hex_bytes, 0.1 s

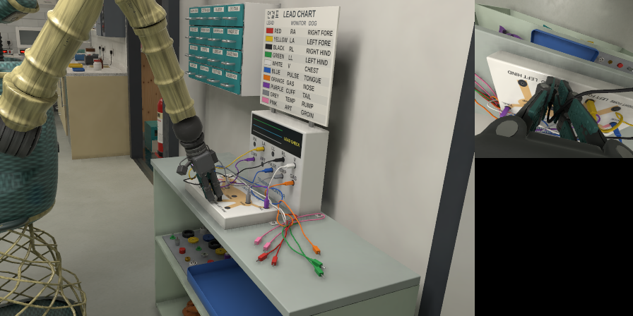R -56 497 1267, 34 93 15, -42 1 91, 11. Base. Camera 1328, 1 29 96, 100 -4 0

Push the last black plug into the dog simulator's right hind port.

7FC80A8017EF817804FF7800800800
